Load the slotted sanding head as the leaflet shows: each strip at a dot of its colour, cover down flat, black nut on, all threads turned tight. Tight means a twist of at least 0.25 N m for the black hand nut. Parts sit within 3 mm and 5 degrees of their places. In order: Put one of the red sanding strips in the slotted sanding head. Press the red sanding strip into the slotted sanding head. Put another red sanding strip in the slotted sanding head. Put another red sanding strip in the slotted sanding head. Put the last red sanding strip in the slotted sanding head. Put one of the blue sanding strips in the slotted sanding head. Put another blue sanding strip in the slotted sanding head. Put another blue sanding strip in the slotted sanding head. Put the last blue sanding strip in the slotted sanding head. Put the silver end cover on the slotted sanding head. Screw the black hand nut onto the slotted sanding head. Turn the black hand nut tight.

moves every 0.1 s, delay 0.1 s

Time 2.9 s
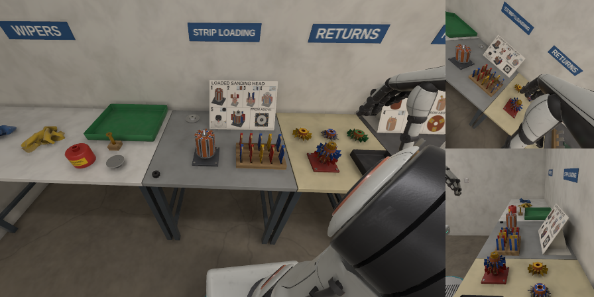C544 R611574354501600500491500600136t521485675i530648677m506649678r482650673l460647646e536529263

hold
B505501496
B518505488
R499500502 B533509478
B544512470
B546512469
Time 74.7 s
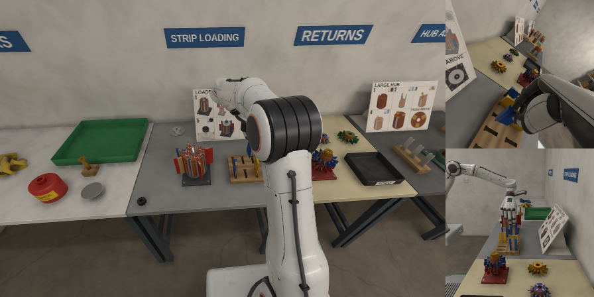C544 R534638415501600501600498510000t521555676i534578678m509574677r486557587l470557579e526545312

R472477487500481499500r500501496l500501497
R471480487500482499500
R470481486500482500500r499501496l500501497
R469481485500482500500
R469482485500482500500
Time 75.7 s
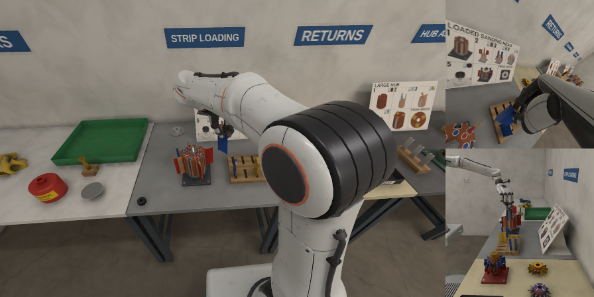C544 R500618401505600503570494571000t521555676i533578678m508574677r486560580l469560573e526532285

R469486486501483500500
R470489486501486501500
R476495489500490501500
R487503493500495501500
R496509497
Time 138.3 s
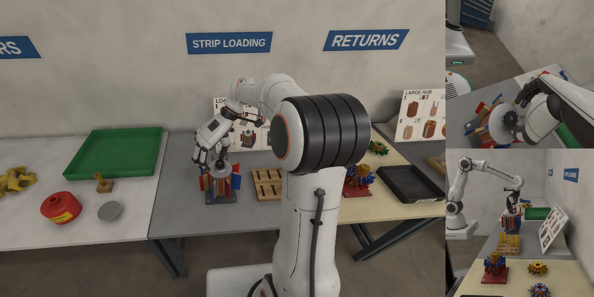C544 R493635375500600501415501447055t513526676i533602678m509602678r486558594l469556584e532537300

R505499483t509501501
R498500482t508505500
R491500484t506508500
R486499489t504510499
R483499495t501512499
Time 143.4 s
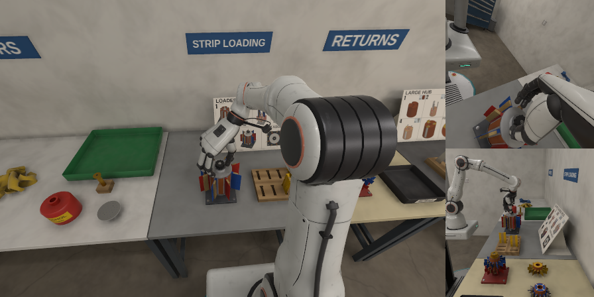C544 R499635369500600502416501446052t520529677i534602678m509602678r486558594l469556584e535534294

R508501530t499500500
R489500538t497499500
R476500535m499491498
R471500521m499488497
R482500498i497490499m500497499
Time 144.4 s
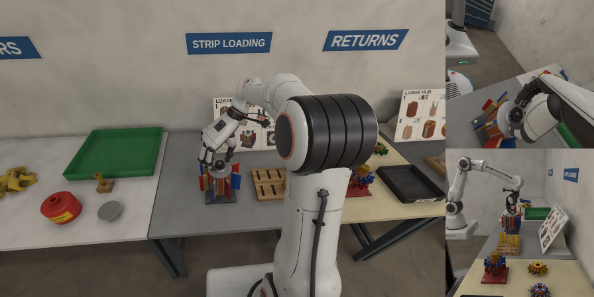C544 R498635376500600502415501447049t522531677i534601678m509602678r486558594l469556584e534537300

hold
Rt500505500i500495500m500494500
hold
Rt500505500i500495500m500494500
Rt500505500i500495500m500494500
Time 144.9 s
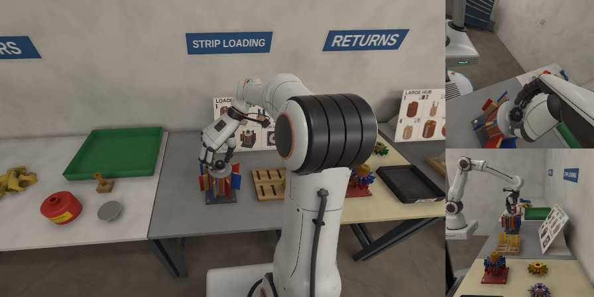C544 R498635376500600501415501447042t522535677i534598678m509598678r486558594l469556584e534537300

Ri500495500m500494500
Rt500499500i500494500m500494500
Ri500494500m500494500
Ri500494500m500499500
Rt500503500i500499500m500498499
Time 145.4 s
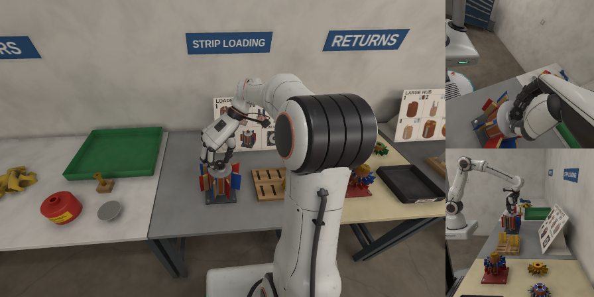C544 R498635376500600501415501447033t522536677i534590678m509590679r486558594l469556584e534537300

Rt501516497i499494498m500493497r500500498l501500499
Rt502528492i498489495m499487494r500500496l501501496
Ri498488495r500500496
R500499499500504500500t502526492i498487496m499486494r500500496l501501496
R500499499500511500500m500486495r500500496l501501497
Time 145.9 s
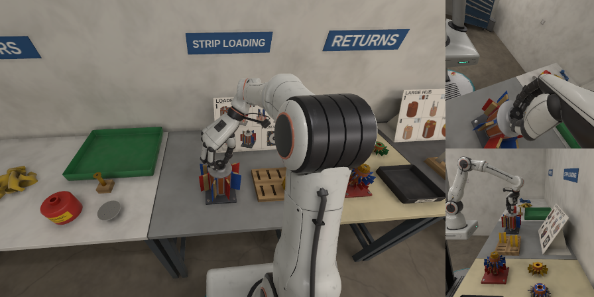C544 R498635376500600501415501448029t522539676i534589677m508589678r486558590l470557581e534537300

R500498499500516500500t502529491i498485496m500484494r500500496l501501497
R500499500500517500500t504533490i497484495m499482493r500501496l500501497
R500499500501517500500t507536488i497484495m498480492r500501496l500501497
R500499501501517500500r500501496l500501497
R500499501501518500500t511537488r499501496l500501497
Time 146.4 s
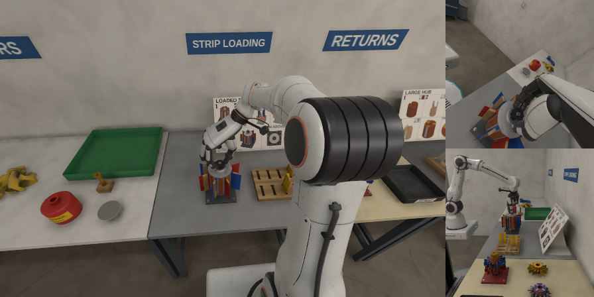C544 R498635375501600500403501474027t516539676i534585677m509590678r486558584l470558575e535534294

R500499501501518500500t513537488i497487495m499479491l500501497
R500498501501518500500r499502498
R500498501501518500500
R500498501502514500500t516536488i497486495r500502499
R501498501502507500500
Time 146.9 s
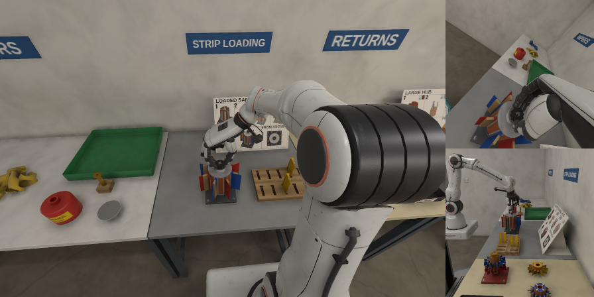C544 R498635376501600500400501505025t513540676i534585677m509589678r486560580l469559572e536532285

Rt519536488
hold
Rt520536488
R500499501500506500500
R500499501500513500500
R500499501501518500500t519536487i495486495
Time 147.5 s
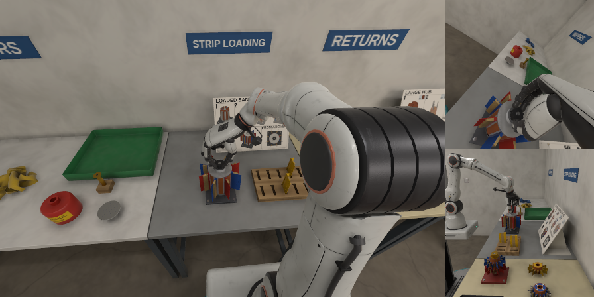C544 R498635376501600500400501510025t515540676i535585677m509589678r486561580l469559572e537531283

R500499501501520500500
R500498501501517500500t520537487
hold
R501499502t522537486
hold
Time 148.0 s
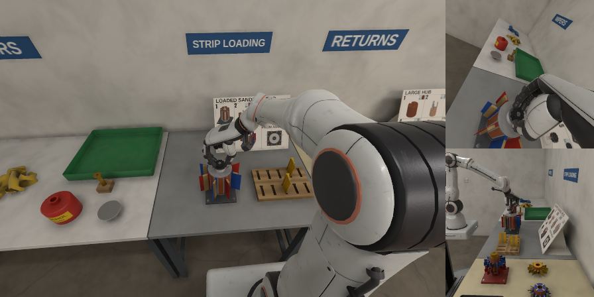C544 R497635376500600500406500534026t515540676i534584677m509590679r486561580l469559572e537530275

hold
Rt512519496i498493498m499489496
Rt499500500i500499500m500499500
Rt500499500i500501500m500501500
Rt500499500i500502500m500502500
Rt501499500i499502500m500502500
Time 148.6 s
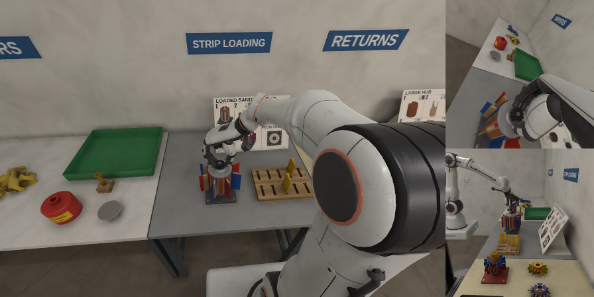C544 R497635376500600500406500535030t514537676i535587678m509591679r486561580l469559572e537530275

Rt501498500i499502500m500503500
Rt503494500i499510500m500508500r500500504l501498505
Rt505495500i499512499m500507499r500499506l500498505
Rt505498500i499510500r500495507l501497508
Rt503501500i500503500m500501499r500497507l500499505
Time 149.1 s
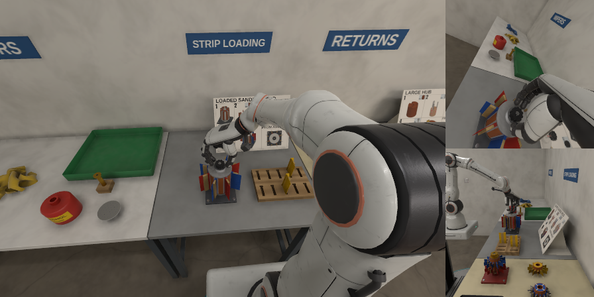C544 R497635376501600501407500536046t519532676i534599677m509599678r486560584l469557577e537530274

Rr500501505l500500504
Rt501501500r500501505l500500502
Ri500499500l501500502
Rl501500502
Rr500499502l501500502
R501493499l500499502
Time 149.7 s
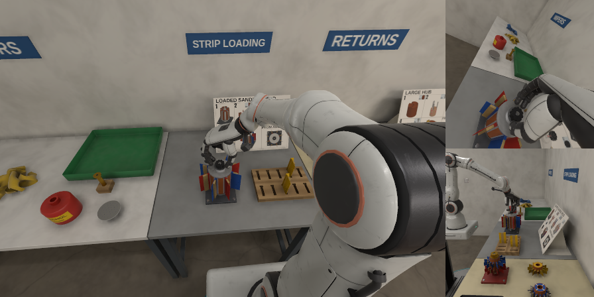C544 R497635376501600501407500536045t521533676i534599678m509599678r486558593l470556583e537530274

R501483499
R502472496
R504463489l501500500
R508462478
R511463469
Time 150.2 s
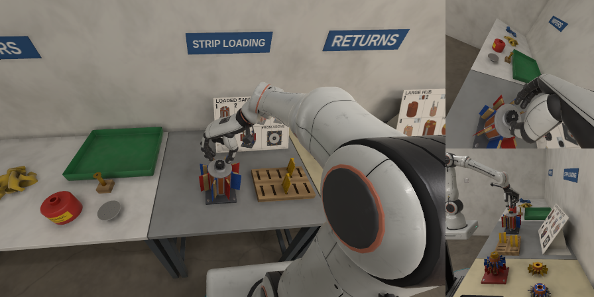C544 R498624374500600501407500536045t521533676i534599678m509599678r486557594l469555585e537529268

R512468465
R512475466
R510484473
R507494481
R504499489
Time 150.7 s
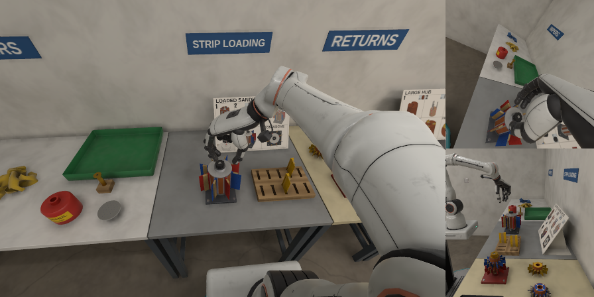C544 R504609358500600502407499536045t521533676i534599678m509599678r486557594l470556584e538531248

R502501495
R501501499499500500500
hold
hold
hold
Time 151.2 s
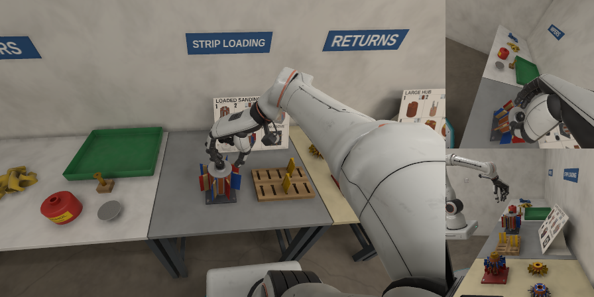C544 R505609355500600501407500536045t521533676i534599678m509599678r486557594l470556585e537531245

hold
hold
hold
hold
hold
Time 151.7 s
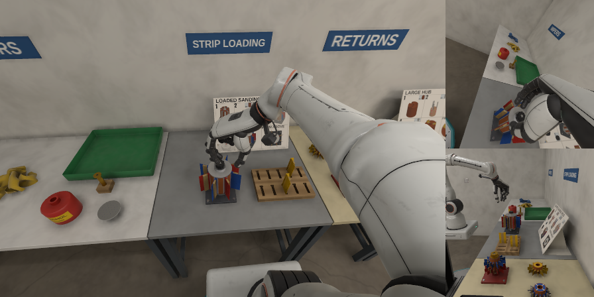C544 R505609355500600501407500536045t521533676i534599678m509599678r486557594l470556584e537531245

hold
hold
hold
hold
hold
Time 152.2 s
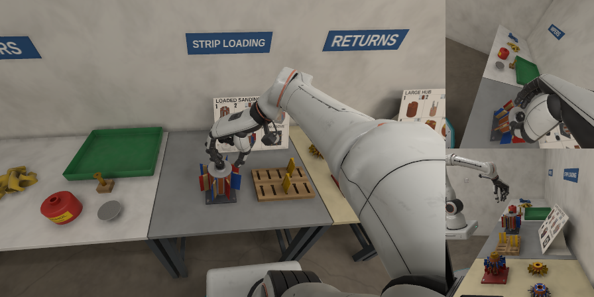C544 R505609355500600501407500536045t521533676i534599678m509599678r486557594l470556585e537531245

done
